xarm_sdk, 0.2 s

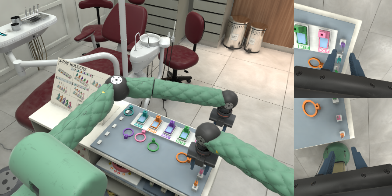R 535 -243 199, 0 0 -100, 2 -100 0, 44. L 832 -248 144, 0 0 -100, -1 -100 0, 34. Base. Camera -75 -323 1055, 68 36 -64, 48 -88 1
right.set_servo_cartesian([534.5, -242.8, 199.0, 180.0, 0.1, 1.0])
right.set_gripper_position(341)
left.set_servo_cartesian([831.9, -248.3, 143.7, -179.8, -0.1, -0.6])
left.set_gripper_position(264)
base.move(0.0, 0.0, 0.0)

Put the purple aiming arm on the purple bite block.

right.set_servo_cartesian([534.7, -243.3, 198.7, 180.0, 0.1, 1.0])
left.set_servo_cartesian([832.6, -248.9, 134.1, -180.0, -0.1, -0.6])
